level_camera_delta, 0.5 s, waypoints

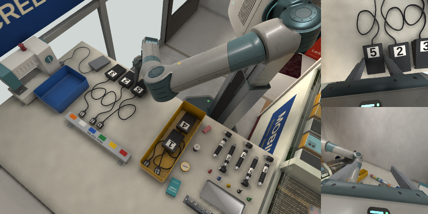R -198 439 809, 9 13 -99, -99 14 -7, 128. L -45 939 641, -16 96 -24, -84 0 55, 69. Camera 966, 5 87 48, 100 -6 0

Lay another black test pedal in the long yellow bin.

R500500500500500500500 L446319439500502500490
